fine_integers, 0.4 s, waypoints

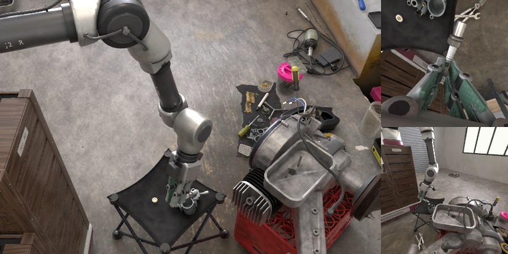R 306 -582 470, -36 22 -91, -78 -60 16, 10. Camera -320 -636 1564, 63 1 -77, 0 -100 -1
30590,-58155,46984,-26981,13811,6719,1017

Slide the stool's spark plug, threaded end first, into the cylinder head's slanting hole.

25770,-67398,52389,-29929,10134,11700,29
